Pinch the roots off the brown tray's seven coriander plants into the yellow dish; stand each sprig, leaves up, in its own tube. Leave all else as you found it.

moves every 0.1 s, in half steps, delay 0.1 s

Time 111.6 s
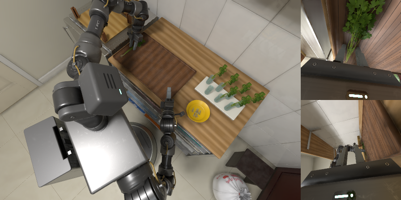C568 R533700350507500600500600500022e525727223 L471727447474593475570500428031e448627433

L500498500500500500497
hold
L498500499500500500497
hold
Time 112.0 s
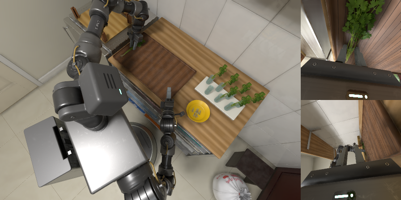C568 R533700350507500600500600500022e525727223 L471727447474593475570500428024e448627433

L500500500
L500500500500500500497
hold
L500500500
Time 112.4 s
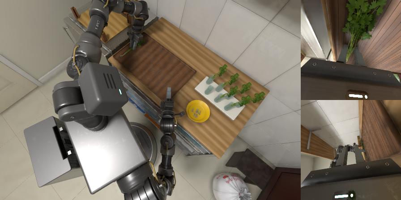C568 R533700350507500600500600500022e525727223 L471727447474593475570500428021e448627433

hold
hold
L500500500500500500497
L500500500500500500496
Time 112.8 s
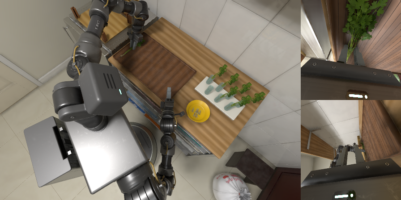C568 R533700350507500600500600500022e525727223 L471727447474593475570500428019e448627433

L503500499500500500509
L503500499500500500497
L502500501500500500496
L500500500500500500509
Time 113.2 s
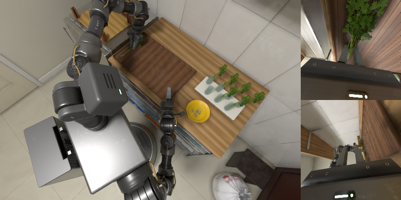C568 R533700350507500600500600500022e525727223 L471727447474593475570500428017e448627433

hold
L498500499500500500497
L500500500500500500496
L500500500500500500509
